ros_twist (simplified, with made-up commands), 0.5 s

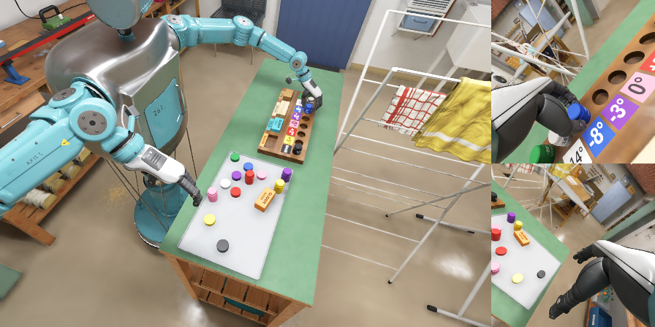R 368 -330 308, 0 0 -100, 100 0 0, 96, tips 15 -12 123, 21 106 124, 4 106 125. L 619 441 51, 0 -1 -100, -98 19 0, 28, tips 15 -24 124, 24 -68 125, 7 -67 125. Base. Camera 602 -576 797, -17 60 -78, 95 32 4

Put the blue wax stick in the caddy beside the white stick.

right_twist: {linear: {x: 0.000, y: 0.000, z: 0.000}, angular: {x: 0.00, y: 0.00, z: 0.00}}
right_gripper: {position: 0.096}
right_thumb: {thumb_x: 0.000, thumb_y: 0.000, thumb_z: 0.000}
right_index: {index_x: 0.000, index_y: 0.000, index_z: 0.000}
right_middle: {middle_x: 0.000, middle_y: 0.000, middle_z: 0.000}
left_twist: {linear: {x: 0.000, y: 0.000, z: 0.002}, angular: {x: 0.00, y: 0.00, z: 0.00}}
left_gripper: {position: 0.030}
left_thumb: {thumb_x: -0.006, thumb_y: 0.042, thumb_z: 0.009}
left_index: {index_x: 0.003, index_y: -0.023, index_z: 0.005}
left_middle: {middle_x: 0.001, middle_y: -0.019, middle_z: 0.007}
cmd_vel: {linear: {x: 0.000, y: 0.000}, angular: {z: 0.000}}
